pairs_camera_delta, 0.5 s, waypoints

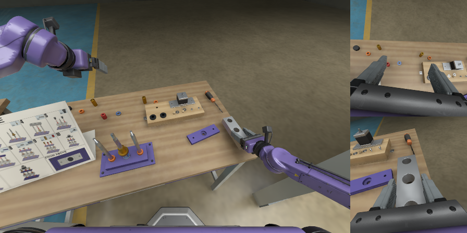R 322 80 671, -25 -39 89, 96 -21 18, 56. L -311 -171 489, -5 -9 99, 100 -5 4, 94. Base. Head 0 50. Camera 635, 0 -64 -77

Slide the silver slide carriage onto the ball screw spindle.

R: position x=-153 y=-46 z=-99 rotation rx=+1.1 ry=-16.5 rz=-19.5 grip=-10 | L: position x=-1 y=+1 z=-1 rotation rx=+0.0 ry=+0.0 rz=+0.0 | base forward=+0 left=+0 turn_left=+0.0
